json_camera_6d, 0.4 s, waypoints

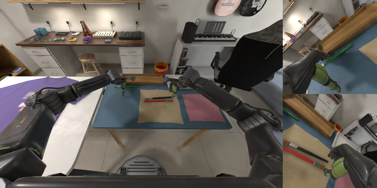R 211 -3 644, 0 73 68, 3 -68 73, 42, tips 15 18 124, 21 75 125, 4 75 125, -12 76 122, -27 78 109. L -133 -41 731, 0 67 74, -1 74 -67, 96, tips 15 12 123, 21 -106 124, 4 -107 126, -13 -107 122, -27 -101 104. Base. Head 0 49. Camera 1332, 0 -66 -75
{"right": {"position": [0.211, -0.003, 0.644], "rotation": [-0.999, -0.024, 0.021, 0.032, -0.678, 0.734], "gripper": 0.042, "thumb": [0.015, 0.018, 0.124], "index": [0.021, 0.075, 0.125], "middle": [0.004, 0.075, 0.125], "ring": [-0.012, 0.076, 0.122], "little": [-0.027, 0.078, 0.109]}, "left": {"position": [-0.133, -0.041, 0.731], "rotation": [1.000, 0.001, -0.007, -0.006, 0.740, -0.672], "gripper": 0.096, "thumb": [0.015, 0.012, 0.123], "index": [0.021, -0.106, 0.124], "middle": [0.004, -0.107, 0.126], "ring": [-0.013, -0.107, 0.122], "little": [-0.027, -0.101, 0.104]}, "base": [0.000, 0.000, 0.000], "head": [0.002, 0.850]}

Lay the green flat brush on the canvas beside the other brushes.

{"right": {"position": [0.211, -0.004, 0.644], "rotation": [-0.999, -0.025, 0.022, 0.033, -0.677, 0.735], "gripper": 0.042, "thumb": [0.015, 0.018, 0.124], "index": [0.021, 0.076, 0.125], "middle": [0.004, 0.075, 0.125], "ring": [-0.012, 0.076, 0.122], "little": [-0.027, 0.078, 0.110]}, "left": {"position": [-0.133, -0.030, 0.744], "rotation": [1.000, 0.008, 0.000, -0.005, 0.746, -0.666], "gripper": 0.096, "thumb": [0.015, 0.012, 0.123], "index": [0.021, -0.106, 0.124], "middle": [0.005, -0.106, 0.125], "ring": [-0.013, -0.107, 0.122], "little": [-0.028, -0.103, 0.102]}, "base": [0.000, 0.000, 0.000], "head": [0.001, 0.850]}
